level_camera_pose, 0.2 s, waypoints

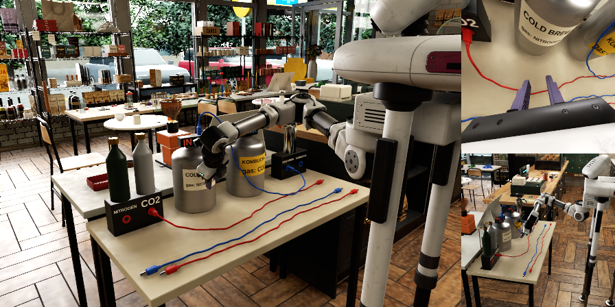R -69 438 1115, -7 82 57, 62 -41 67, 32. Base. Camera 614, 0 29 96, 100 1 0
R483610529493582557562459567032 B500500500

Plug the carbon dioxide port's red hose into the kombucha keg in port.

R499604535501586552547454575032
